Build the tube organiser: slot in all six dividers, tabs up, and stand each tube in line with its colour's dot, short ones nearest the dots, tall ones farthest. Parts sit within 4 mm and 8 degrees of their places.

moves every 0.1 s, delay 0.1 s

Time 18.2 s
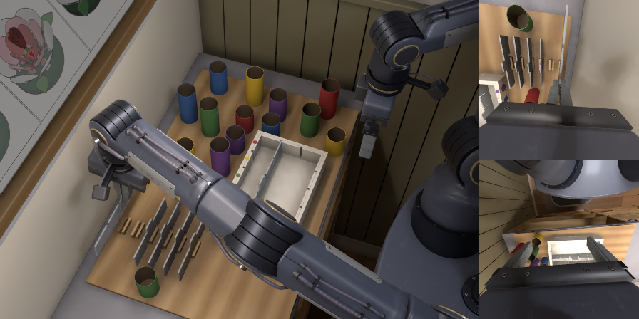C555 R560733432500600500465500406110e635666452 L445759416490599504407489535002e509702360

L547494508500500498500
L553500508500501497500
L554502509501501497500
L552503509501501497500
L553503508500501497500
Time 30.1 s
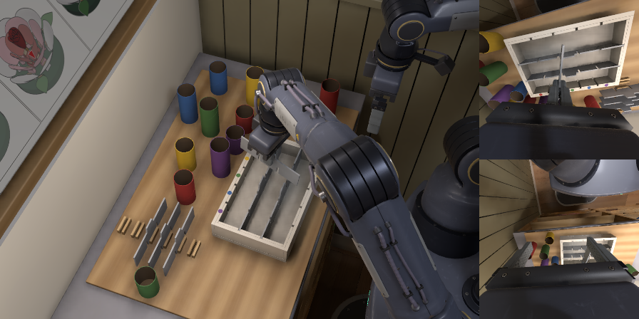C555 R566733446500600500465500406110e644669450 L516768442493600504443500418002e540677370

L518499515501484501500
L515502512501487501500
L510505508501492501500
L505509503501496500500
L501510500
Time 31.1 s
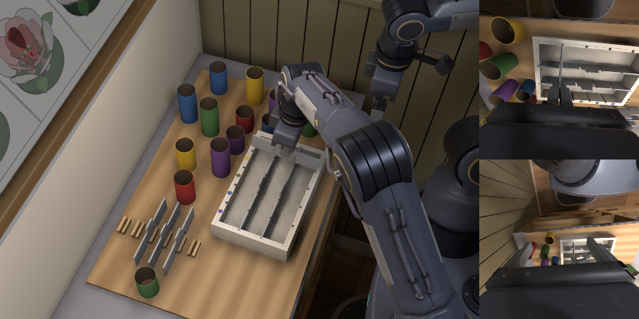C555 R566733446500600500465500406110e644669450 L522772448491600504461500408002e545679377

hold
R500499498
hold
R500499498
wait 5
L500501498
L500503499
L500504499
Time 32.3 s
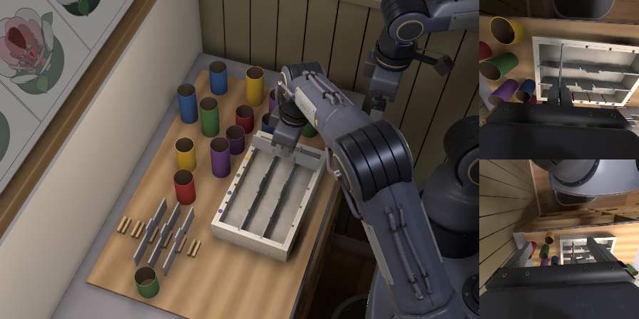C555 R565733446500600500465500406110e643669450 L522773448491600504461500408002e545680377

L501504499
L502505498
L502505498499500500500
L501505498499500498500
L500504499499500497500
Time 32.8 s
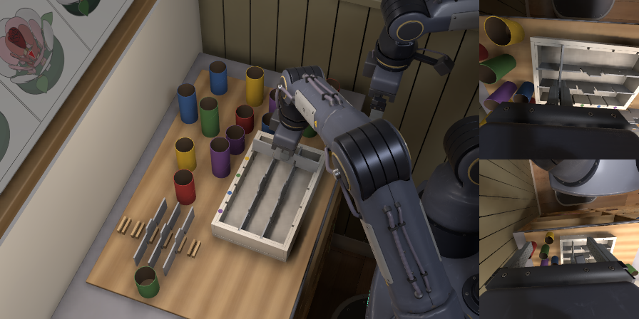C555 R565733446500600500465500406110e643669450 L522776448492600503461500408002e544681379

L500505499499500496500
L501505500499500496500
L500504499499500496500
L500504499499500497500
L500505499
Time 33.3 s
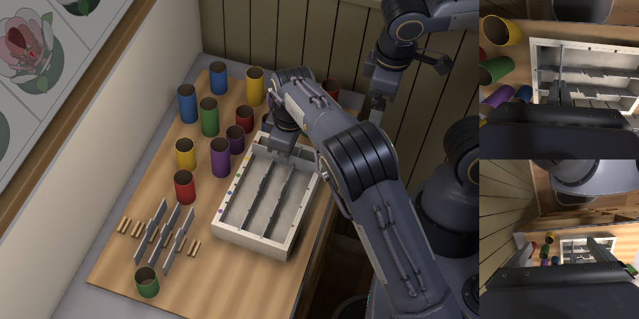C555 R565733446500600500465500406110e643669450 L522779448499600500461500408002e541684380

L500505499
L500505499500500500500
L500505499
L500505499
L500505499
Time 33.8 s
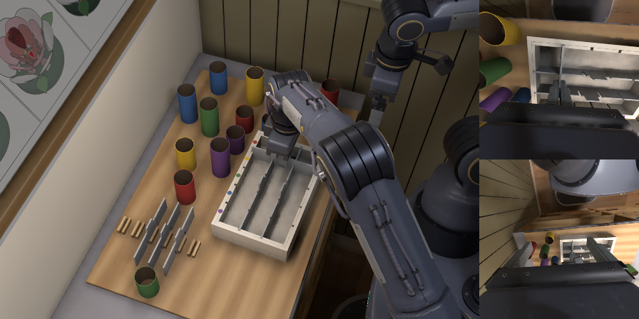C555 R565733446500600500465500406110e643669450 L522782448499600500461500408002e540685381

L500505499
L501505498
L501505498
L501504499500500500515
L500503499
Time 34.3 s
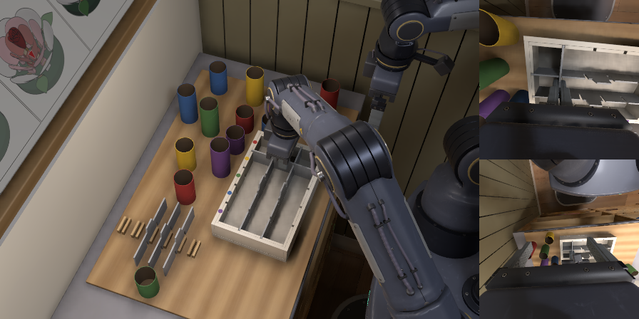C555 R565733446500600500465500406110e643669450 L522785448499600500461500408002e540687382

hold
hold
hold
hold
hold
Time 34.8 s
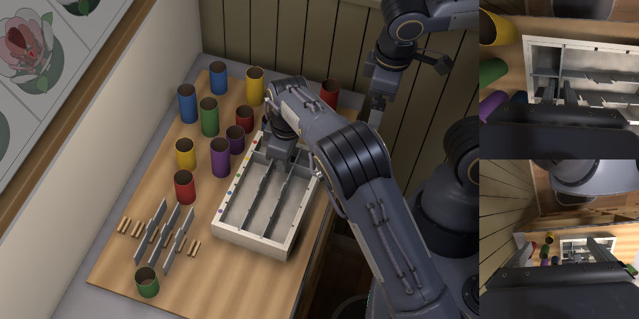C555 R565733446500600500465500406110e643669450 L522785448500600500461500408017e540687383

hold
L501487499
L500475499
L498472497500502500500e498491489
L494478493500506500500
